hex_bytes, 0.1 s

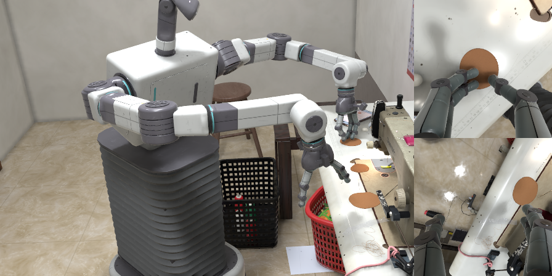R 256 795 1270, 19 98 10, 87 -21 44, 126, tips 0 -75 145, 12 73 147, -12 74 147. L 437 881 1757, 0 98 -20, -78 -13 -61, 15, tips 0 17 145, 12 -15 146, -12 -14 146. Camera 901, -4 43 90, 100 9 0

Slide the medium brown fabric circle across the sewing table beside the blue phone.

8008018008008008000008008008008008008008008008007E97B77F2800800800D948008008008008008008007F4801
